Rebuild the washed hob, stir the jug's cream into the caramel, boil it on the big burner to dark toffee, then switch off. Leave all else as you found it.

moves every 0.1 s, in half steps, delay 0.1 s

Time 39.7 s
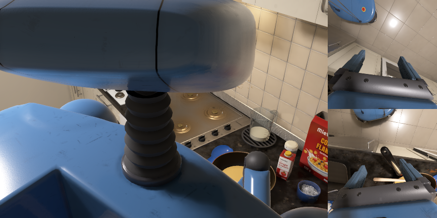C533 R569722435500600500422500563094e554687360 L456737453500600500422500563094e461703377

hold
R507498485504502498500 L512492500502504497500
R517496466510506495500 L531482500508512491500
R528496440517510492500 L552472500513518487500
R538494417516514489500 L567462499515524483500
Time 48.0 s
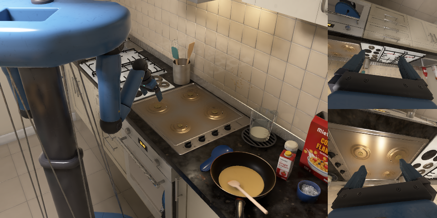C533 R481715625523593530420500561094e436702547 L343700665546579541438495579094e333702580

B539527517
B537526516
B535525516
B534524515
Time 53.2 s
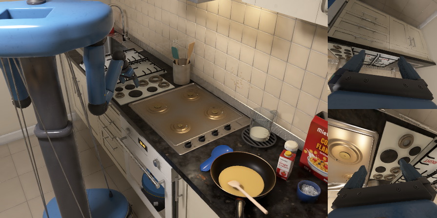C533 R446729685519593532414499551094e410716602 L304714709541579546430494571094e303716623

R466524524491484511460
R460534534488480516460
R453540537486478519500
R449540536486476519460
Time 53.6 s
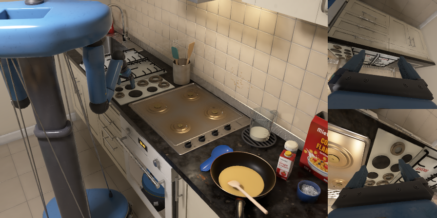C533 R437735691507596527409495541081e412716607 L303714709541579547430494571094e303716623

R447538535484474518460
R445536534486474519468
R448536534487476518500
R461528528489482514500
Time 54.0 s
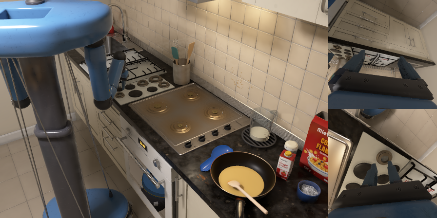C533 R426744699489598515404486523028e416717617 L303714709541579547430494571094e303716623

R474520519493488512500
R487510509496494507500
R496502502499498502500
hold
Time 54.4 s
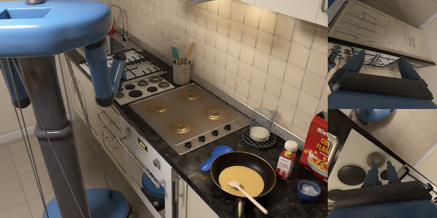C533 R421748702482598508403481517028e417717623 L303714709541579546430495571094e303716623

hold
R498514499497500501500
R497530501493502500500
R498534503493502500500
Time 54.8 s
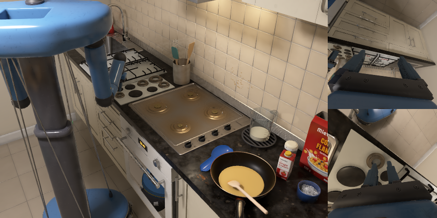C533 R420750702482598507403481517028e417717623 L303714709541579547430494571094e303716623

R498530503494500501500
R497524501497500501500
R496518500
R497512498
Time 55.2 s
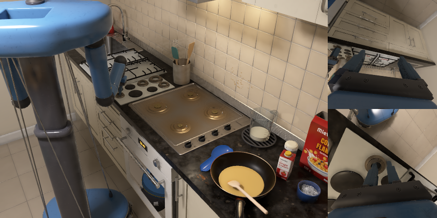C533 R420756703481598504404481518028e417717624 L303714709541579546430495571094e303716623

hold
hold
R502498501500500500482
hold
hold
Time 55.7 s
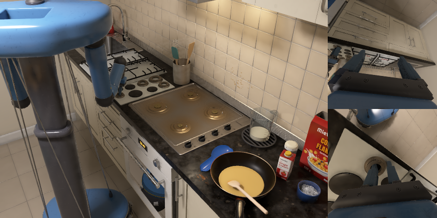C533 R420757702481598504404481518028e417717624 L303714709541579547430494571094e303716623

hold
hold
hold
hold
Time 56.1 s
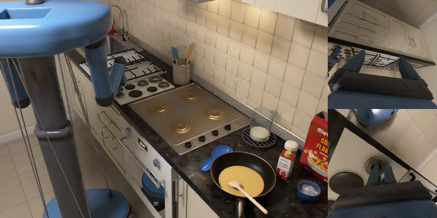C533 R420756703481598504404481518012e417717624 L303714709541579547430494571094e303716623

hold
R498504499
hold
hold
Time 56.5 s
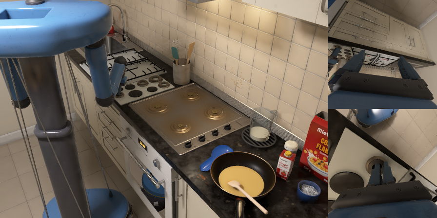C533 R420756703481598504404481518011e417717624 L303714709541579547430494571094e303716623

hold
hold
hold
hold
